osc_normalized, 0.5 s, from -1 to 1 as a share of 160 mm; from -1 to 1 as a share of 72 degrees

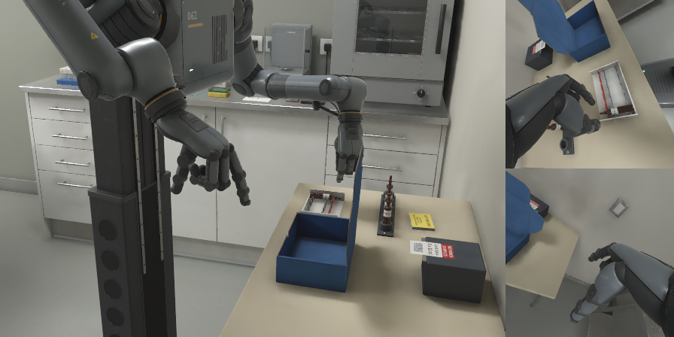R 354 -388 281, 0 0 -100, 100 0 0, 71, tips 17 -13 122, 29 105 124, 6 44 75, -13 40 67. L 371 289 94, -16 24 -96, -48 83 29, 17, tips 17 -23 124, 26 -69 125, 6 -43 74, -13 -41 66. Base. Camera 757 -1067 613, -41 85 -35, 90 44 1

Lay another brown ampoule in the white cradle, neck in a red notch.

[0.000, 0.000, 0.000, 0.000, 0.000, 0.000, -0.47, 0.000, 0.000, 0.000, 0.000, 0.000, 0.000, 0.000, 0.000, 0.000, 0.000, 0.000, 0.000, 0.225, 0.086, 0.057, -0.055, -0.407, -0.121, 0.65, 0.000, 0.000, 0.000, 0.000, 0.000, 0.000, 0.000, 0.000, 0.000, 0.000, 0.000, 0.000, 0.000, 0.000, 0.000]
